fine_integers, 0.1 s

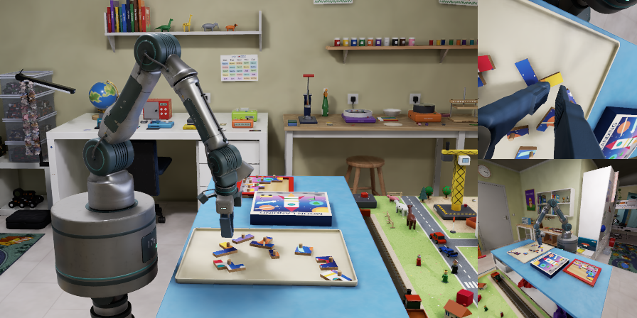R 451 -114 861, -2 28 -96, -6 96 28, 15. Base. Camera 753 -1665 1475, -16 96 -24, 99 17 -1
45065,-11401,86148,946,-30945,-4360,1462,0,0,0

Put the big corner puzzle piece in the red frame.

45173,-12120,84823,680,-31008,-4257,1462,-1,3,-1
